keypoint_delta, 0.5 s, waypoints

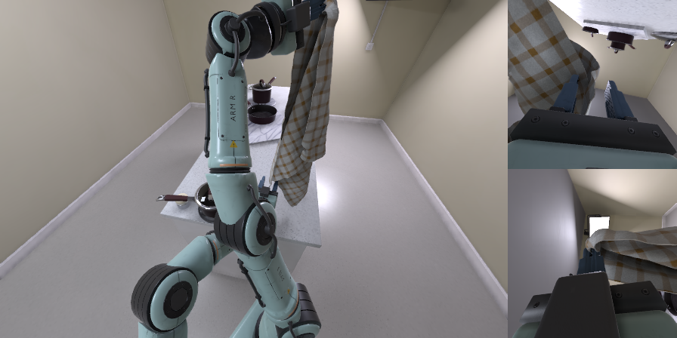R 129 -1 470, 77 -21 60, 27 96 -1, 3. L 69 541 485, 29 7 96, -96 0 29, 46. Camera 1623, 0 69 72, 100 0 0

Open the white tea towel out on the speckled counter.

R500500500499495500501504500 L500500499544500487456501514
